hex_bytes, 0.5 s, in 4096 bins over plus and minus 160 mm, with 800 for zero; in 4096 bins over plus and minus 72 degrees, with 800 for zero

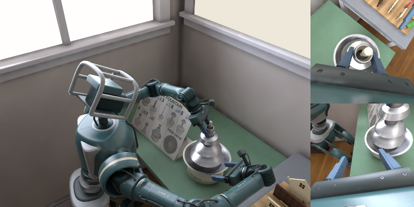R 252 922 772, -58 56 59, 71 -1 71, 85. L 233 887 982, 50 81 -29, -49 -1 -87, 45. Base. Camera 1167, -2 59 81, 100 3 0

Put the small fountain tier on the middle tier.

80080080080080080039F7B6805865800800800ADE800800800
